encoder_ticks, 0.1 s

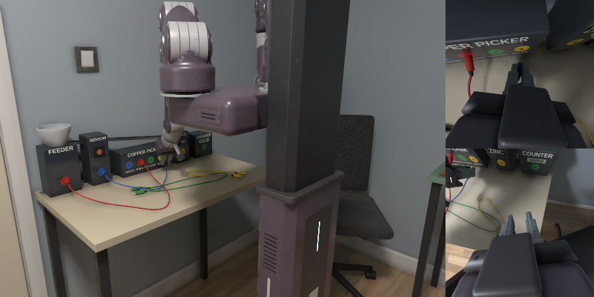R joints 40 37 29 120 -53 -38 -9, 382 -313 183, 54 20 -82, 35 -94 0, 26. L joints -31 64 43 54 24 -19 -12, 536 -61 45, 57 -18 -80, -30 -95 0, 12. Torso joints 798. Base. Camera -561 684 455, 69 -68 -26, -70 -71 0
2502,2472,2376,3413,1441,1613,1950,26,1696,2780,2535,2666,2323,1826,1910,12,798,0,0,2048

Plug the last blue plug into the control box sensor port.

2501,2471,2377,3413,1443,1612,1949,26,1703,2670,2577,2768,2377,1791,1909,0,798,0,0,2048
